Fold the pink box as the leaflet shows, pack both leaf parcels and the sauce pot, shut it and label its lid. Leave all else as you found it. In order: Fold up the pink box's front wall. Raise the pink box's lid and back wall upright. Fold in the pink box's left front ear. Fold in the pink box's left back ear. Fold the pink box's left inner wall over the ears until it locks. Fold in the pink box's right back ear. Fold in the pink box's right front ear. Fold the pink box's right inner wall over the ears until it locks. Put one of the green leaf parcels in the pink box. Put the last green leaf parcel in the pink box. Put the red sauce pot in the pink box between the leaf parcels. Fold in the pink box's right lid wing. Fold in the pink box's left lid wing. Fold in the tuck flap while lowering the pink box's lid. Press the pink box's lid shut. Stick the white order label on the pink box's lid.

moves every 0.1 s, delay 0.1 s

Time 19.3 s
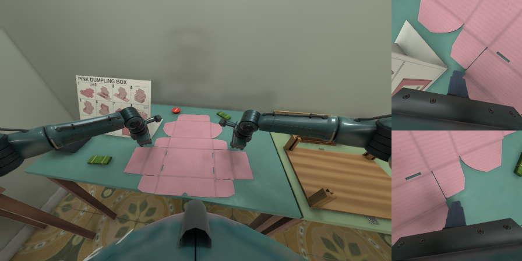C542 R548621360497594534525468591000e607547297 L445621365499594534536532412000e395554293 E500542

R500510500 L500509500
hold
hold
R501504496 L501503498
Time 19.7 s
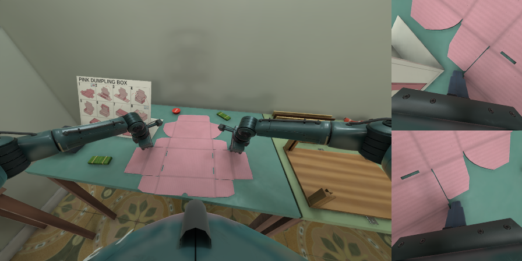C542 R548625360497594535526467591000e606549298 L445625365499594535536532413000e396556294 E500542

R502501490 L502501494
R502501480499501500500 L502500487500501500500
R501500473 L502500481500502500500
R500500476499501500500 L501500483499502500500
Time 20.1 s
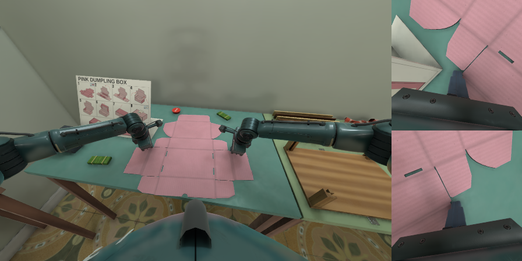C542 R549624355497594535526467591000e608549296 L445625362499594535535533412000e394556292 E500542

R500500483 L500500488
R500500491500501500500 L500500494500501500500
L500500498
hold
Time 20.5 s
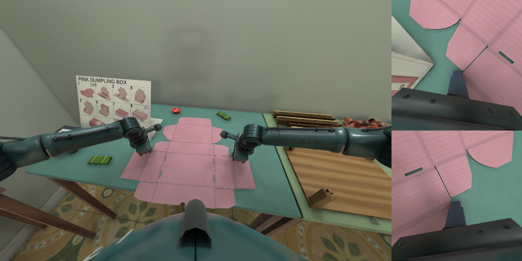C542 R549625348498594535528467590000e611549293 L446625357500594534533532412000e391556290 E500542

hold
R500486502 L500486501
R500473503499500501540 L501473501500500500532
R500472504497503504540e503486499 L504473495504503499500
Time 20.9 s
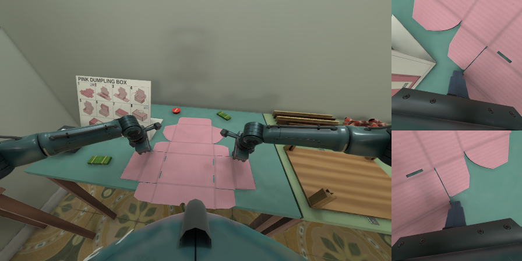C542 R549621348497594534528468590000e612548293 L446621357500594535533533412000e391555290 E500542

R501479505494506507540e504488498 L509481486508507497500
R501488506492508509536 L512492478511510496500
R500495507491510511500 L515499473513512496500
R499499507490511512500 L517502469514512496500
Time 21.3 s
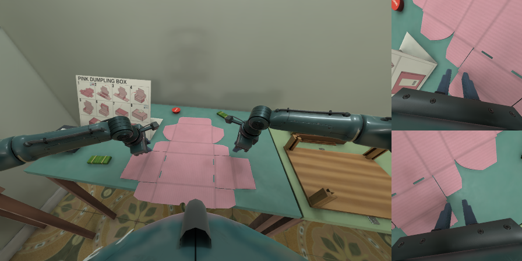C542 R549612350489596526540480590031e613543292 L450614350508588546525543413031e386552284 E500542

R500499506489511512500 L517502468514512496500e485502476
R500498506490510512500 L517502469514513496500
R500498506490510512500 L517502468514513495500
R499498506490510512500 L516502468514512495500
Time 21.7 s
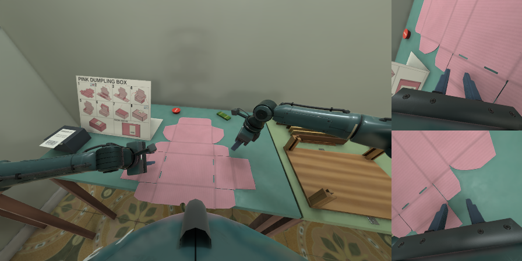C542 R549612353474596513555503583044e613545292 L457615336524576561512560421032e379555274 E500542

R499497507490510512500 L516501468514512496500
R500498507490510512500 L517501468514513496500
R500498507490511512500 L517500468515513496500
R499497507489511512500 L517500466515512495500
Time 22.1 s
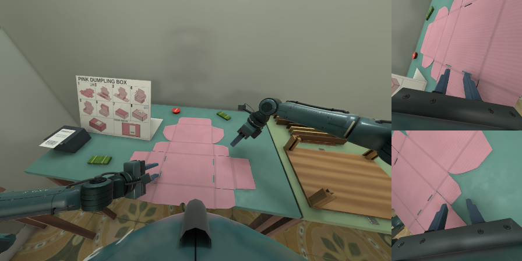C542 R549611356458591504565527572044e613548292 L465615321541560569502575433032e375559263 E500542

R499496507489510512500 L517500463514512495500
R500497507490510512500 L518500458514512496500
R500497507490511512500 L517500454513511497500
R499496508490511512500 L516501451511509497500e500509486
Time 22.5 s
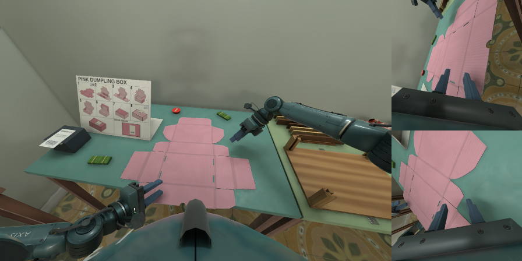C542 R548609359442581498568549555044e611552293 L472616303557542571497587450032e373563253 E500542

R499496508490510512500 L514505454508507497500
R500496508490510512500 L509515471505504498500
R500496508490511512500 L503523487
R500496509490511512500 L501516496501501500500
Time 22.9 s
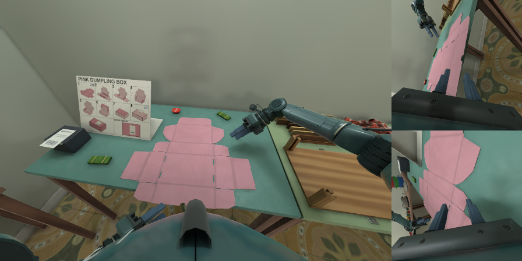C542 R548607363427569497564569535044e609556294 L477621287564534569497591459032e374568248 E500542

R500496509490510512500 L500506499
R500496509490510512500
R500496509490511512500
R500496509490511512500
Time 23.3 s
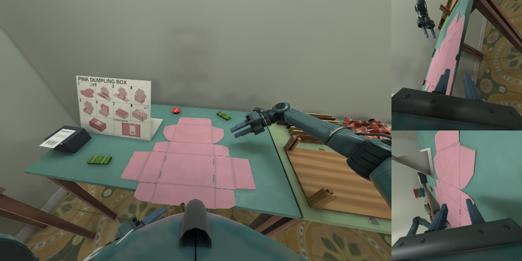C542 R548605367416554500553584514044e607560294 L477623287564533569496591460032e375570248 E500542

R501495509490510512500
R501495509489510512500
R501495510489511512500e493516498
R501496510490511512500e493520496
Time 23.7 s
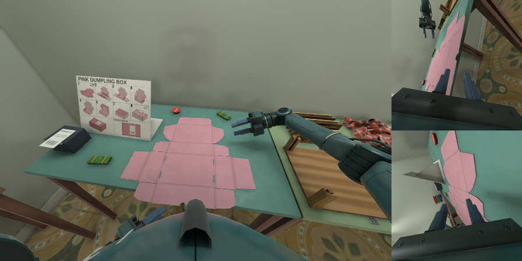C542 R549603371408538507537593492044e605565294 L477623287564533569496591460032e375570248 E500542

R501497509491509511500e492518495
R501498506494506507500
R500499502
hold
